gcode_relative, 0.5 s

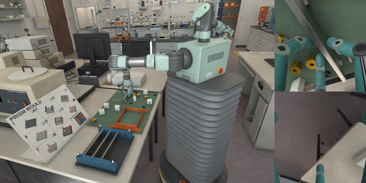R 284 -301 372, 0 0 -100, 72 70 0, 142, tips 0 -82 147, 71 41 147, -71 41 147. L 526 267 42, 0 0 -100, 76 65 0, 28, tips 0 22 147, 19 -10 147, -19 -11 147. Base. Camera -598 861 692, 76 -47 -44, -55 -84 -6

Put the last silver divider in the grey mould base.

T2 G91 G1 X0.0 Y0.0 Z0.0 A0.0 B0.0 C0.0 S12.4
T2 M100 (thumb) 0.0 -5.6 -0.4
T2 M100 (index) -7.6 3.5 0.0
T2 M100 (middle) 7.9 4.2 0.1
